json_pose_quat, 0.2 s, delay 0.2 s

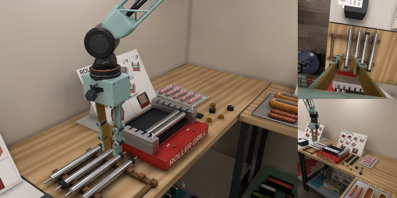R 766 463 150, -3 -1 -100, 100 1 -3, 34. Base. Camera 195 1043 688, 54 -73 -42, -80 -60 1
{"arm": {"position": [0.766, 0.463, 0.150], "rotation": [0.008, -0.703, -0.711, 0.016], "gripper": 0.034}, "base": [0.000, 0.000, 0.000]}

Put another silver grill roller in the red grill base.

{"arm": {"position": [0.763, 0.478, 0.101], "rotation": [-0.002, -0.703, -0.711, 0.000]}}
